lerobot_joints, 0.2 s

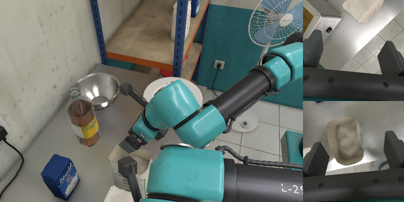R joints -45 53 64 -45 63 -108, 695 200 276, 53 -8 -85, -19 -98 -2, 94. L joints 6 15 77 -3 61 105, 627 452 339, 44 -22 -87, -84 -46 -30, 94. Camera 539 576 820, 20 -66 -72, -96 -27 -1
{"right_j1.pos": -45.3, "right_j2.pos": 52.8, "right_j3.pos": 64.3, "right_j4.pos": -45.0, "right_j5.pos": 63.4, "right_j6.pos": -107.9, "right_grip.pos": 100, "left_j1.pos": 6.5, "left_j2.pos": 15.5, "left_j3.pos": 77.1, "left_j4.pos": -2.9, "left_j5.pos": 61.1, "left_j6.pos": 104.6, "left_grip.pos": 100}

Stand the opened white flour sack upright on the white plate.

{"right_j1.pos": -46.1, "right_j2.pos": 57.2, "right_j3.pos": 56.4, "right_j4.pos": -43.6, "right_j5.pos": 66.4, "right_j6.pos": -112.3, "right_grip.pos": 100, "left_j1.pos": 6.5, "left_j2.pos": 15.5, "left_j3.pos": 77.0, "left_j4.pos": -2.9, "left_j5.pos": 61.2, "left_j6.pos": 104.6, "left_grip.pos": 100}
